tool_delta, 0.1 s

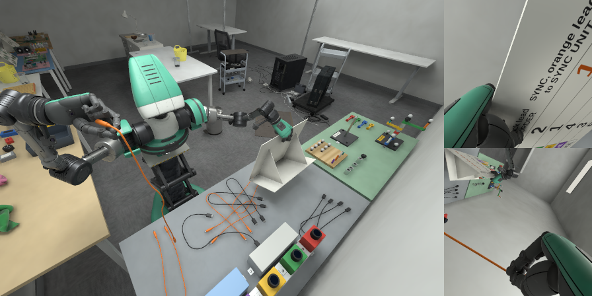R -246 267 335, 81 17 -56, 57 0 82, 0, tips 14 43 123, 24 47 125, 6 50 124, -10 43 56, -22 41 51. L 356 654 790, 37 86 36, -59 -8 80, 0, tips 6 -36 123, 21 -48 124, 4 -48 124, -13 -48 122, -27 -47 109. Base. Camera 1748, 2 68 74, 100 -2 0

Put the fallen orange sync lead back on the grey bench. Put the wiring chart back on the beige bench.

R511489486500500500500t502510496i497494498m500497498r500500500l500500500 L500500499500500500500t506469486i498518491m501503498r502507497l502503498 B500500500
